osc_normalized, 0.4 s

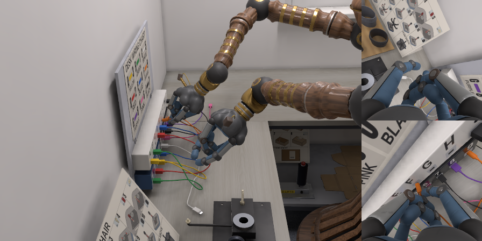R 849 1 139, 70 6 -71, -71 -6 -70, 0, tips 0 27 136, 4 7 170, 0 -26 94, -7 9 173. L 672 412 245, 68 38 -63, 55 31 77, 0, tips 0 -27 137, 17 0 179, 0 26 94, -17 0 179. Base. Camera 508 1444 962, 17 -85 -49, -98 -17 -6

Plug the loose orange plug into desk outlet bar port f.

[0.007, -0.001, 0.013, 0.000, 0.000, 0.000, 1.00, 0.000, 0.000, 0.000, 0.000, 0.000, 0.000, 0.000, 0.000, 0.000, 0.000, 0.000, 0.000, 0.000, 0.000, 0.000, 0.000, 0.000, 0.000, 1.00, 0.000, 0.000, 0.000, 0.000, 0.000, 0.000, 0.000, 0.000, 0.000, 0.000, 0.000, 0.000, 0.000, 0.000, 0.000]
